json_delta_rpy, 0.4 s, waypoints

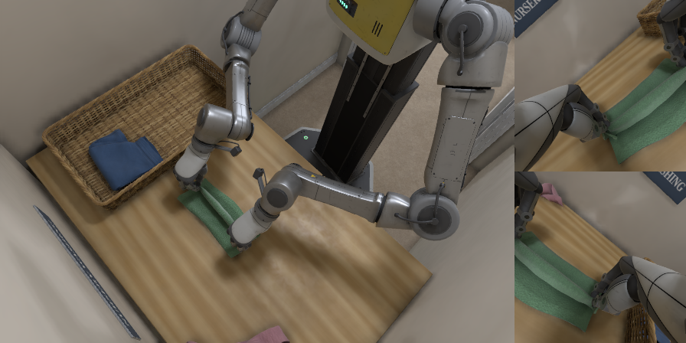R 615 -23 55, -6 -1 -100, 99 15 -6, 0, tips 17 44 135, 26 56 136, 6 56 135, -11 52 132. L 596 186 57, -6 0 -100, -100 -1 6, 0, tips 18 -49 133, 26 -54 136, 7 -51 134, -11 -51 131. Base. Camera 809 440 1089, -31 -34 -89, -80 60 6

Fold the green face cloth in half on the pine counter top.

{"right": {"position": {"x": 21.3, "y": 3.0, "z": 20.2}, "rotation": {"roll": 0.1, "pitch": 1.3, "yaw": 0.0}, "thumb": {"thumb_x": 5.0, "thumb_y": 38.8, "thumb_z": -20.9}, "index": {"index_x": -6.5, "index_y": -22.2, "index_z": -11.2}, "middle": {"middle_x": -0.9, "middle_y": -11.7, "middle_z": -5.8}, "ring": {"ring_x": 0.0, "ring_y": -0.1, "ring_z": -0.8}}, "left": {"position": {"x": 21.2, "y": 2.9, "z": 21.1}, "rotation": {"roll": 0.0, "pitch": 1.3, "yaw": 0.0}, "thumb": {"thumb_x": 4.0, "thumb_y": -32.1, "thumb_z": -18.9}, "index": {"index_x": -7.7, "index_y": 23.0, "index_z": -11.6}, "middle": {"middle_x": -2.1, "middle_y": 8.2, "middle_z": -4.8}, "ring": {"ring_x": 0.0, "ring_y": -0.2, "ring_z": 0.1}}, "base": {"forward": 0.0, "left": -0.1, "turn_left": 0.0}}
